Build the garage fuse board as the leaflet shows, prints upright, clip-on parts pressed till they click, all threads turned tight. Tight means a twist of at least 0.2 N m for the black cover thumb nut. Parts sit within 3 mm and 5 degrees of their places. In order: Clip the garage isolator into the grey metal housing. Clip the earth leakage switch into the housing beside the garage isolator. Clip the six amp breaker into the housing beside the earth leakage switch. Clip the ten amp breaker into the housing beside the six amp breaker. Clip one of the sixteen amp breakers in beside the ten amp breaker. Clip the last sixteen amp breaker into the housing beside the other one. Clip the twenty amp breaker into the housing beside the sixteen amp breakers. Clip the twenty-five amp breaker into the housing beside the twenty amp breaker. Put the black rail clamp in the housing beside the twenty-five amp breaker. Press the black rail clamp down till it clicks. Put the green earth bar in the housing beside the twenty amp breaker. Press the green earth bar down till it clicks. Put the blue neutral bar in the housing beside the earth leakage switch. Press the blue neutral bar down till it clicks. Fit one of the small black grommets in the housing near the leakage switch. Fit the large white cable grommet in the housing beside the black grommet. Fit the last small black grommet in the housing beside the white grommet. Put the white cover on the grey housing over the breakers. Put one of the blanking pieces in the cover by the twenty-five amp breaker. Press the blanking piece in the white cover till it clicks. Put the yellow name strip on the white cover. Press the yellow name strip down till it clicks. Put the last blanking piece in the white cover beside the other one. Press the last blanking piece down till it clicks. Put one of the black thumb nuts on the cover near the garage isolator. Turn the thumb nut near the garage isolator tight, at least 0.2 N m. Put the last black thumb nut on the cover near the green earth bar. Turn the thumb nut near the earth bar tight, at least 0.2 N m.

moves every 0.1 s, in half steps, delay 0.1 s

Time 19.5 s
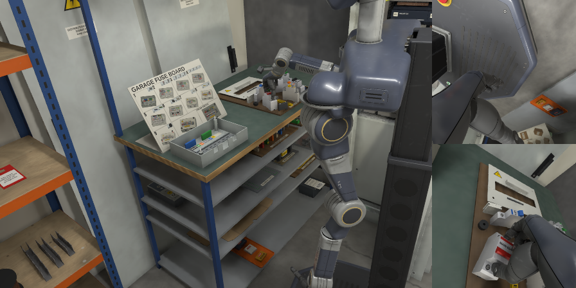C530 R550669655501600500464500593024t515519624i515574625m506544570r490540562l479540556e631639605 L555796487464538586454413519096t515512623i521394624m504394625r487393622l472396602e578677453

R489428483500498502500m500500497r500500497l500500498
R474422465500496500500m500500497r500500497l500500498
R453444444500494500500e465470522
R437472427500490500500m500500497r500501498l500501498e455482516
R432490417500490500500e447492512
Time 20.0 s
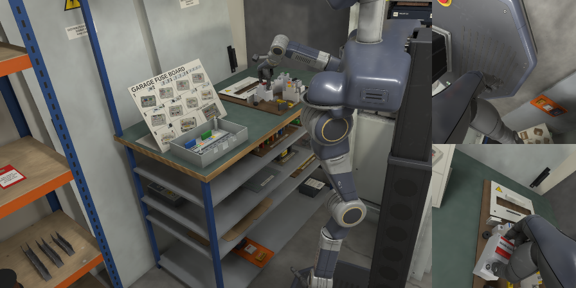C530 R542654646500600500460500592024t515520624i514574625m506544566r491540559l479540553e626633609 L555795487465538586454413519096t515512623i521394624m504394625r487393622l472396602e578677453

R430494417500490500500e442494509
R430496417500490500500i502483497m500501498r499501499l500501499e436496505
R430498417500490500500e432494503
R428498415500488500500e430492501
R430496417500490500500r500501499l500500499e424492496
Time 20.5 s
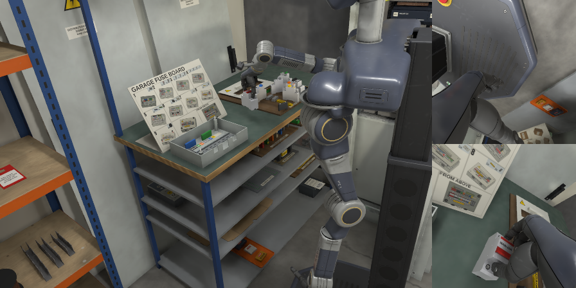C530 R520654621500600500450500587025t515519624i514574626m506545562r490542557l478542552e606630612 L555796487464538586454413519096t515512623i521394624m504394625r487393622l472396602e578677453

R430496417500490500500e422492490
R430498417500490500500e419490484
R430498417500490500500e421488480
R430498417500490502500e421490474
R430496417500490502500e421486470
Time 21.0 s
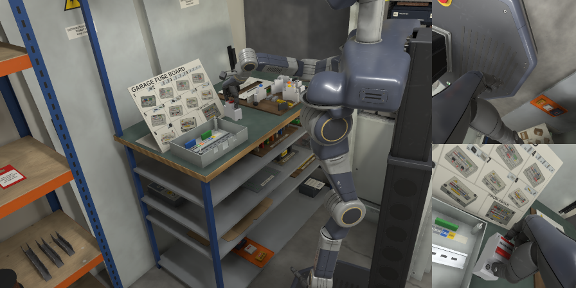C530 R502654601501600500443500582025t515519624i514574626m506545562r490542556l478542551e588628609 L555795487465538586454413519096t515512623i521394624m504394625r487393622l472396602e578677453

R432496417500488500500e424486464
R432496417500488500500e424484458
R430498417500490502500e426484453
R430498417500490502500e428482447
R432496419500490500500e433480443
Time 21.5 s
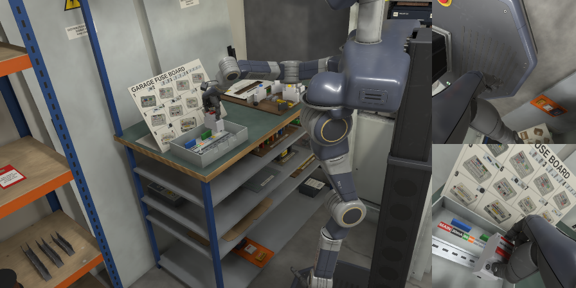C530 R482654578501600500435500576025t515519624i514574626m506545562r490542556l478542551e566624598 L555796487465538586454413519096t515512623i521394624m504394625r487393622l472396602e579677453

R436496421500490500500e439484439
R439496427500490502500e447486439
R453496442500492502500e460482452
R468496460
R487498481
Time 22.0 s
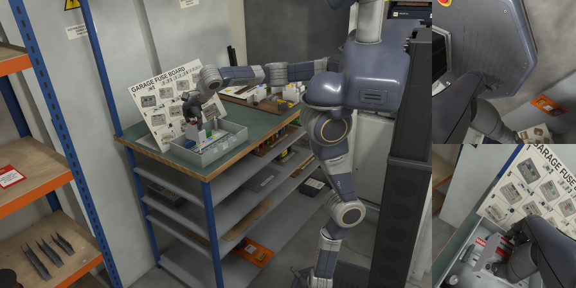C530 R464654559501600500429500570025t515519624i514574626m506545562r490542556l478542551e549618580 L555796486465538586454413519096t515512623i521394624m504394625r487393622l472396602e578677453

hold
R502496500
hold
R502500500500498502500
R506516502498498504500
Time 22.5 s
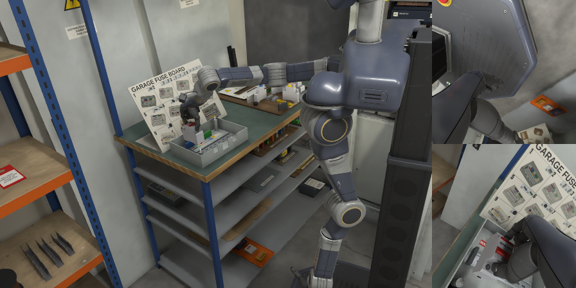C530 R463654558500600500428500570025t515519624i514574626m506545562r490542556l478542551e549619580 L555796486465538586454413519096t515512623i521394624m504394625r487393622l472396602e578677453

R510534506498498504500
R508548504
R504554500500498502500
R500544498
R498530496
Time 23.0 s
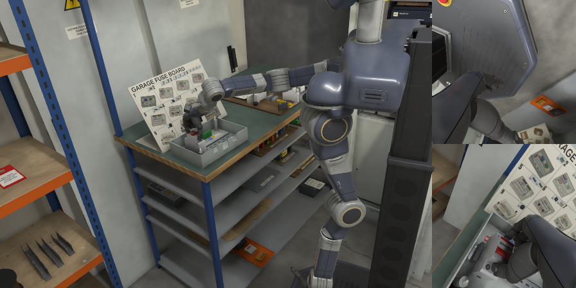C530 R464666559498600499427499569025t515519624i514574626m506545562r490542556l478542551e552625582 L555796487465538586454413519096t515512623i521394624m504394625r487393622l472396602e578677453

R500522496
R502518498
R502520500
R502522500t500516497i503483496r500501500e500504498
R502530500e500506498
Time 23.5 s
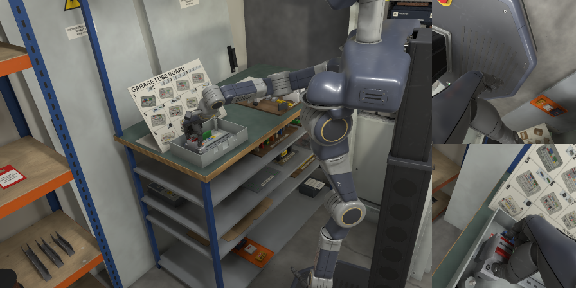C530 R464671558497600499427498568025t515519624i514574626m506545562r490542556l478542551e552629581 L555795486465537586454413519096t515512623i521394624m504394625r487393622l472396602e578677453

R502540500
R502546500t501518497
R502550500
hold
R502548500
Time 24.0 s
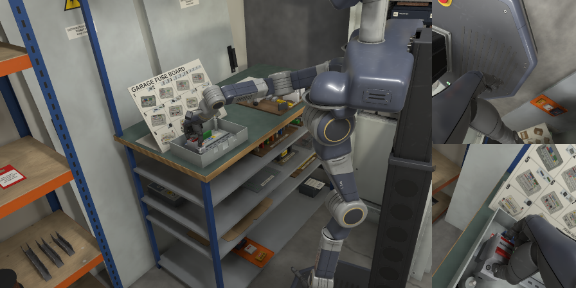C530 R464671558496600498427498569025t514519624i515573625m506545562r490543556l478542551e552629581 L555795486464537586454413519096t515512623i521394624m504394625r487393622l472396602e578677453

R502536500
R502520500
R502504500
R502490498
R504488498502500500500
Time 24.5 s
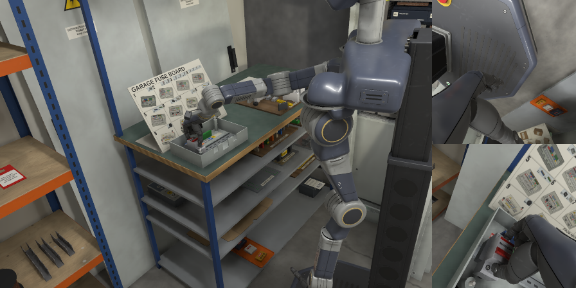C530 R464671558498600499427500569025t515518624i515573625m506545562r490543556l478542551e552628581 L555796487465538586454413519096t515512623i521394624m504394625r487393622l472396602e579677453

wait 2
R502490498
Rt501513498i501487498
Rt500504499i500496499
R502490498t500499500i500501500
R502490498t500498500i500502500
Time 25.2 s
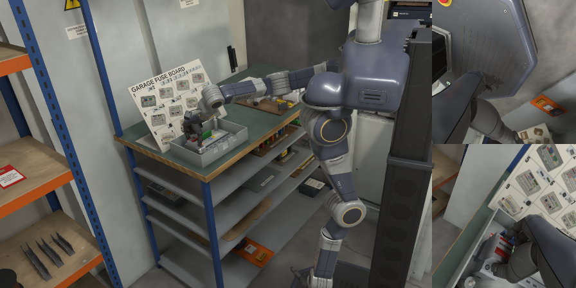C530 R464670558498600499427499569026t515518625i515574626m506545562r490543556l478542551e552628581 L555795487465538586454413519096t515512623i521394624m504394625r487393622l472396602e579677453

R504492500t500497500i500503500
R502486500t500496500i500504500
R502474500t500493500i500507500m500499505r500498503l500499504
R502462500t500495500m500499506r500499503l500499503e494476504
R502456500m500501507r500498506l501498506
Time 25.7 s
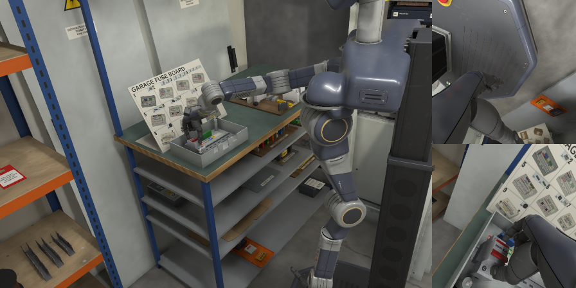C530 R464666558498600499427499569034t515513625i515580626m506544564r490543557l478541552e552626581 L555795486465538586454413519096t515512623i521394624m504394625r487393622l472396602e579677453

R502460498m500500506r500500504l501500503
R504470498m500499505r500500504l500500503
R502484500r500500502l500500502
R502496500m500500502r500500502
hold
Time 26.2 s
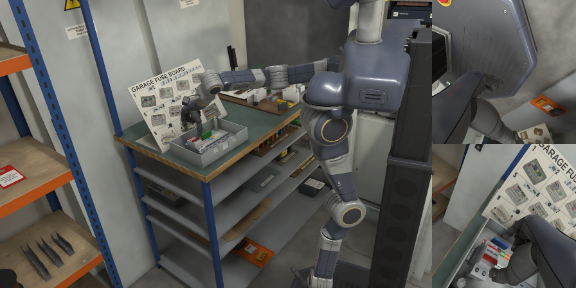C530 R464657558498600499427499569038t515510625i515583626m506543574r490541564l478540558e550622581 L555796486465538586454413519096t515512623i521394624m504394625r487393622l472396602e578677453

Rr500499501l501500501
Rr500499501
Rr500499501
R502500500l500499501
R502502502
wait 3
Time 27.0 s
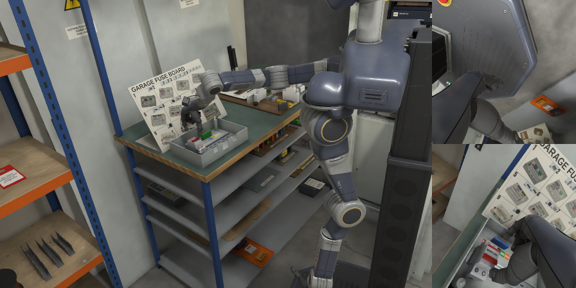C530 R464658559498600499427499569038t515510625i515583626m506544574r490540566l479539560e551622582 L555796486465538586454413519096t515512623i521394624m504394625r487393622l472396602e578677453

R502494498 L500496500e498496500
R502482498e500482500 L500484500e498484500
R502466498e500466500 L502468500e500468500
R504454500e500458500 L502454500e510456500
R504446500e498454500 L502446500e522452501
R502450500e498456500 L502450500e514456501
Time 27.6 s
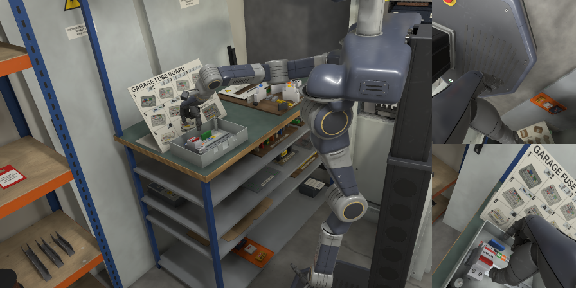C530 R464651558498600499427499569038t515510625i515583626m506544574r490540566l479539560e550615582 L555789487464538586454413519096t515512623i521394624m504394625r487393622l472396602e580670453

R502456500e498458498 L500456500e502458500
R502460500e500460498 L500460498e496460500
R502464498e500462500 L500464498e488462499
R502474498e500468500 L502476500e470470499
L502490500
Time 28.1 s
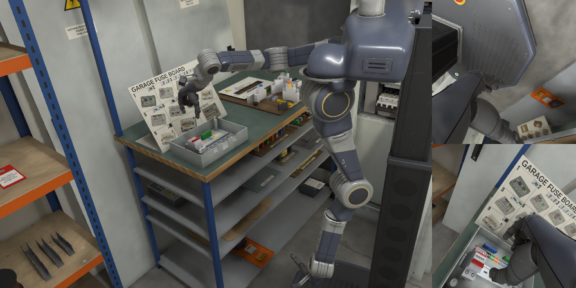C530 R464639558498600499427499569038t515510625i515583626m506544574r490540566l479539560e550603582 L555777486465538586454413519096t515512623i521394624m504394625r487393622l472396602e581658453

hold
R502500500
hold
hold
B500499501
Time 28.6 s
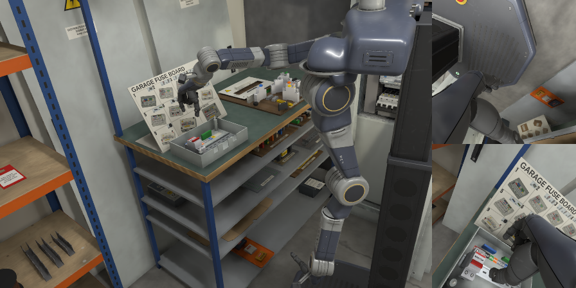C530 R464638558498600499427499569038t515510625i515583626m506544574r490540566l479539560e551602582 L555776487465538586454413519096t515512623i521394624m504394625r487393622l472396602e578657453

B503491507
B507479516
B511467525
B514457532
B517449538
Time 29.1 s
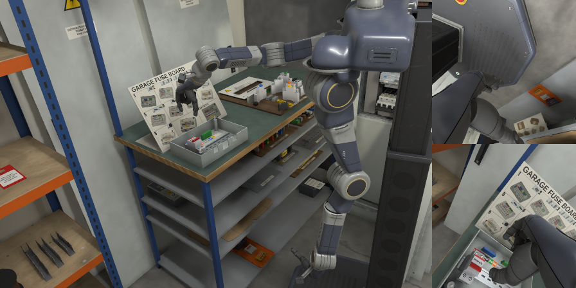C530 R462638561498600500423499564038t515510625i515583626m506544574r490540566l479539560e548602588 L557776494460537584453413516096t515512623i521394624m504394625r487393622l472396602e582657460

B519444543
B520442544
B520444543
B518449540
B515456535
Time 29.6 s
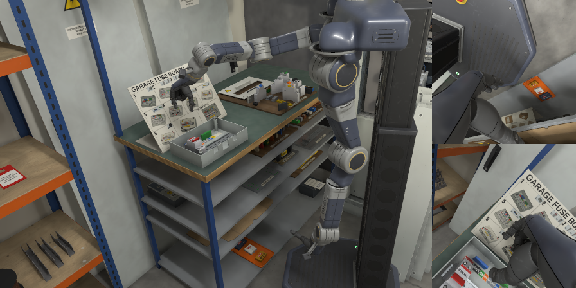C530 R456638570498600499414499551038t515510625i515583626m506544574r490540566l479539560e537602609 L561775520447538576451413509096t515512623i521394624m504394625r487393622l472396602e590657489

B512465527
B508476518
B503489509
hold
hold
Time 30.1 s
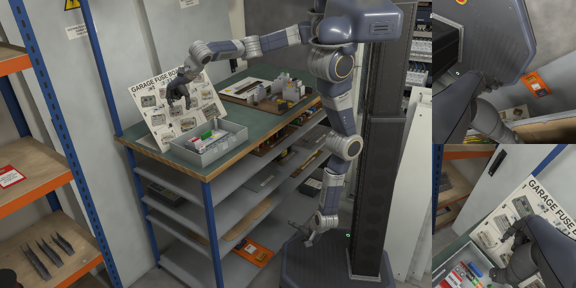C530 R453638574498600498410499544038t515510625i515583626m506544574r490540566l479539560e529602620 L561775531441538571450413505096t515512623i521394624m504394625r487393622l472396602e593657505

hold
hold
hold
hold
hold
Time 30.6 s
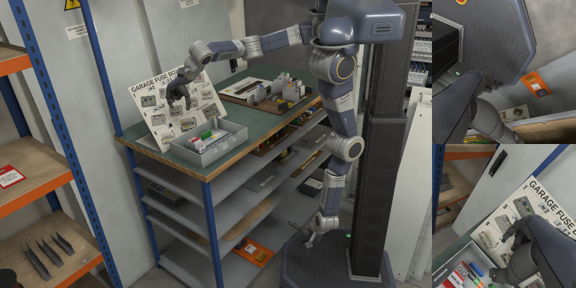C530 R453638573498600499410499544038t515510625i515583626m506544574r490540566l479539560e529602620 L561776530441538571450413505096t515512623i521394624m504394625r487393622l472396602e593657505

hold
hold
hold
Re502516492
Re507538482
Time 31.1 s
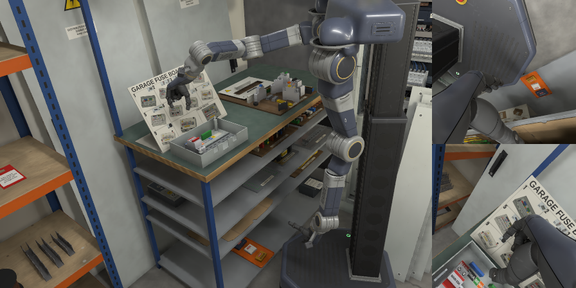C530 R453638573498600499410499544038t515510625i515583626m506544574r490540566l479539560e529603620 L561775531441538571450413505096t515512623i521394624m504394625r487393622l472396602e593657505

Re509548474
Re509548468
Re512546465
Re512542463
Re512538463
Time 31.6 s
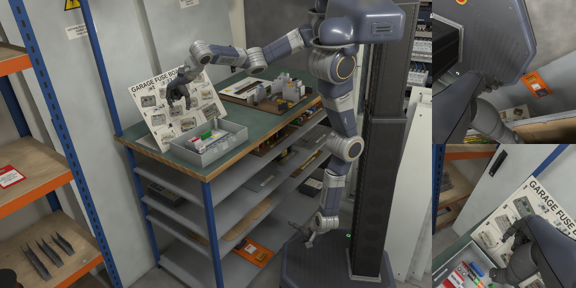C530 R453638572498600498410499544038t515510625i515583626m506544574r490540566l479539560e531614613 L561775531441538572450413505096t515512623i521394624m504394625r487393622l472396602e593657505

Re512534461
Re514532457
Re514528457
Re514524457
Re512518459
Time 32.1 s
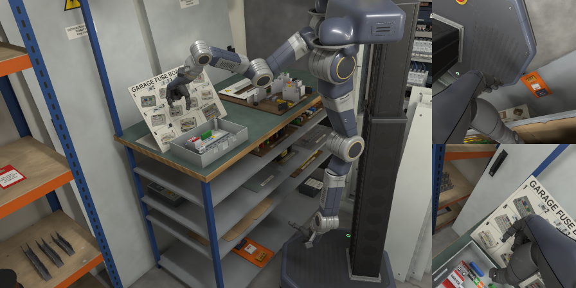C530 R453638573498600498410499544038t515510625i515583626m506544574r490540566l479539560e535623602 L561776530441538571450413505096t515512623i521394624m504394625r487393622l472396602e593657505

hold
hold
hold
hold
R500494500e500500492
R498488498498500504500e503502482
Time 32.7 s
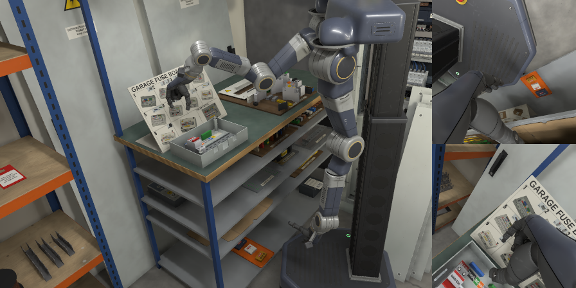C530 R453638573498600499410499544038t515510625i515583626m506544574r490540566l479539560e536625596 L561776530441538571450413505096t515512623i521394624m504394625r487393622l472396602e593657505

R496484494e505502472
R494482494498498506500e506502464
R494482496e510504456
R498488498500500504500e512504451
R502496500e516504449
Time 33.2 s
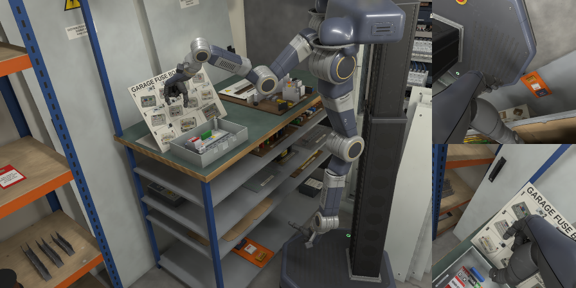C530 R451634571495600497410497544038t515510625i515583626m506544574r490540566l479539560e538626588 L561776530441538571450413505096t515512623i521394624m504394625r487393622l472396602e593657505

R506506504502502498500e516502451
R508512506502502496500e516500455
R510514504502500496500e516500461
R510516504502500496500e513500469
R508512502e509500480
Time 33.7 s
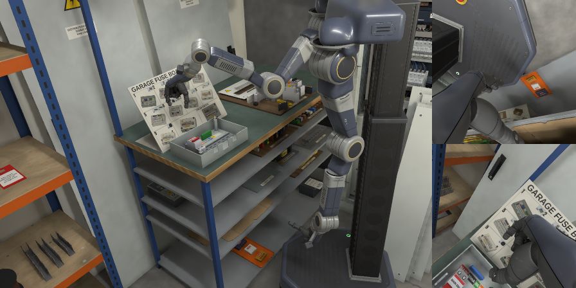C530 R452636572497600498410498544038t515510625i515583626m506544574r490540566l479539560e542627575 L561775530441538572450413505096t515512623i521394624m504394625r487393622l472396602e593657505

R506504502502500498500e504500490
R504500502
R502498500500500500500
R502498500
hold
Re502498492
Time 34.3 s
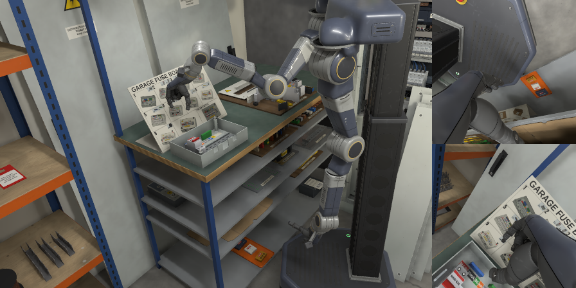C530 R453638573498600499410499544038t515510625i515583626m506544574r490540566l479539560e544627572 L561776530441538571450413505096t515512623i521394624m504394625r487393622l472396602e593657505

Re507492474
Re512486461
Re514482459
Re512478459
Re512474459
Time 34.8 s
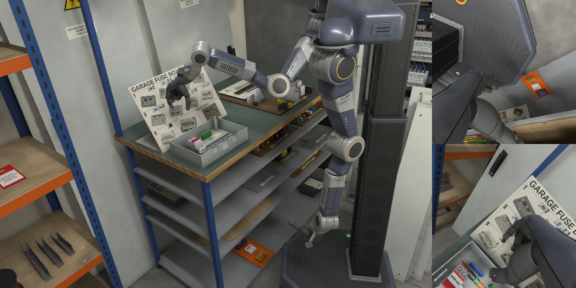C530 R453638573498600498410499544038t515510625i515583626m506544574r490540566l479539560e547623563 L561775530441538572450413505096t515512623i521394624m504394625r487393622l472396602e593657505

Re512472459
Re512470461
Re510468462
Re510464464
Re507470474
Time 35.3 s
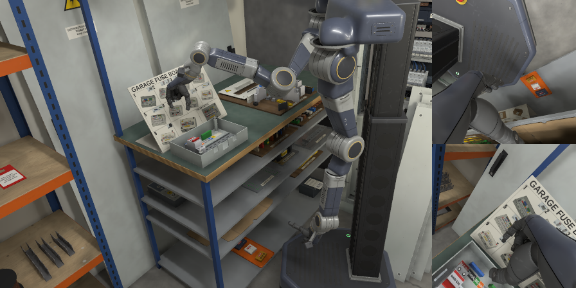C530 R453638573498600498410499544038t515510625i515583626m506544574r490540566l479539560e550614552 L561776530441538571450413505096t515512623i521394624m504394625r487393622l472396602e593657505

hold
hold
R506498504500502500500
R519500515500512500500
R535500528500524502500
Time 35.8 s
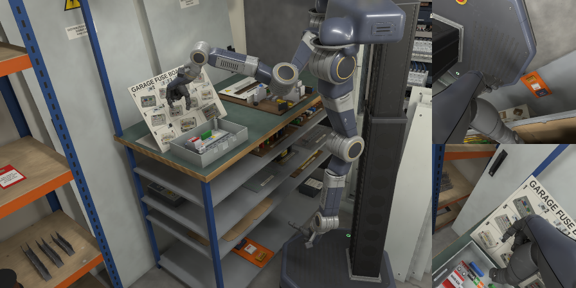C530 R453638573499600499411499545038t515510625i515583626m506544574r490540566l479539560e550613550 L561776530441538571450413505096t515512623i521394624m504394625r487393622l472396602e593657505

R544500538500532502500
R548502540498534500500
R550504542498534500500
R550504542500536500500e518512493
R550502542500536500500
